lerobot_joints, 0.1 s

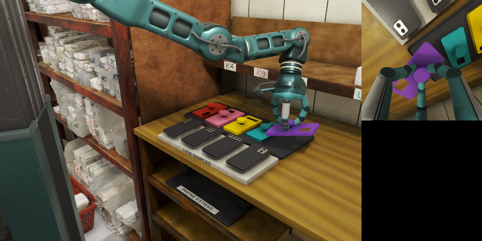R joints -8 54 37 -28 -114 -51, 610 31 105, 8 5 -100, 60 80 9, 27, tips 0 -21 152, 18 10 152, -21 12 152. Torso joints 706. Base. Camera 149 -747 529, 15 89 -42, 98 -19 -6
{"j1.pos": -7.8, "j2.pos": 54.2, "j3.pos": 37.2, "j4.pos": -27.7, "j5.pos": -114.1, "j6.pos": -51.0, "grip.pos": 19, "thumb_x.pos": 0.0, "thumb_y.pos": -21.3, "thumb_z.pos": 151.8, "index_x.pos": 17.9, "index_y.pos": 10.3, "index_z.pos": 151.5, "middle_x.pos": -20.9, "middle_y.pos": 12.0, "middle_z.pos": 151.8, "t1.pos": 706.3, "forward.pos": 0.0, "left.pos": 0.0, "turn_left.pos": 0.0}

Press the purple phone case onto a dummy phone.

{"j1.pos": -9.2, "j2.pos": 49.4, "j3.pos": 46.7, "j4.pos": -37.5, "j5.pos": -113.8, "j6.pos": -72.5, "grip.pos": 8, "thumb_x.pos": 0.0, "thumb_y.pos": 3.3, "thumb_z.pos": 138.7, "index_x.pos": -11.2, "index_y.pos": -6.6, "index_z.pos": 131.6, "middle_x.pos": 10.9, "middle_y.pos": -6.2, "middle_z.pos": 131.7, "t1.pos": 706.3, "forward.pos": 0.0, "left.pos": 0.0, "turn_left.pos": 0.0}
